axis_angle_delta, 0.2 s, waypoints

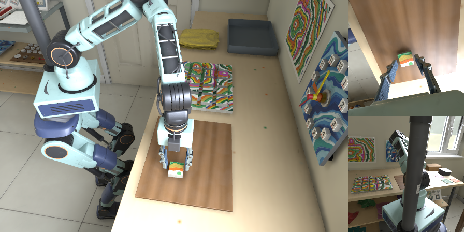R 355 -407 57, 1 0 -100, 95 -30 1, 58. Camera 270 -843 712, 13 70 -70, 98 -18 -1

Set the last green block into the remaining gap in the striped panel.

position: 0.0 0.0 -1.2
